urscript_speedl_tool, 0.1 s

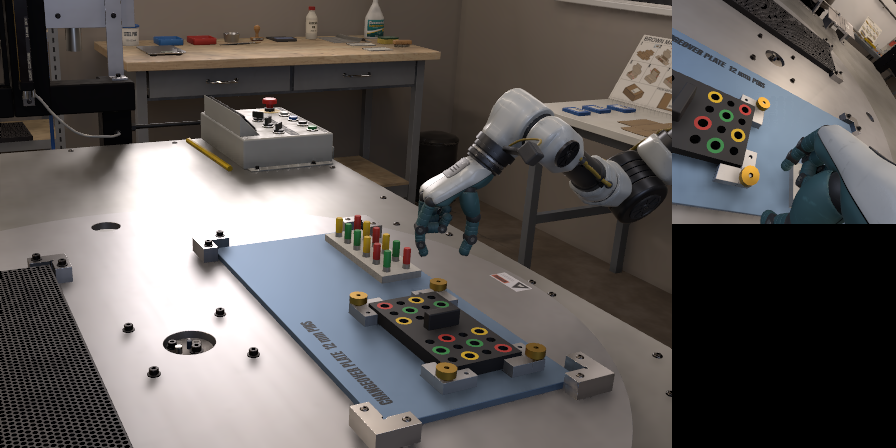R 179 449 1188, 0 100 0, -99 0 -15, 30, tips 15 15 124, 15 78 126, 7 44 74, -10 40 66, -21 39 60. Base. Camera 533, 1 33 94, 100 -4 0

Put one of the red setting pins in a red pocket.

speedl(in_tool([-0.190, 0.093, -0.002, 0.01, -0.02, -0.12]), a=5)
rq_move(213)
set_thumb([0.000, 0.028, 0.001])
set_index([0.000, -0.056, 0.001])
set_middle([0.000, 0.000, 0.000])
set_ring([0.000, 0.000, 0.000])
set_little([0.000, 0.000, 0.000])
set_base([0.000, 0.000, 0.00])
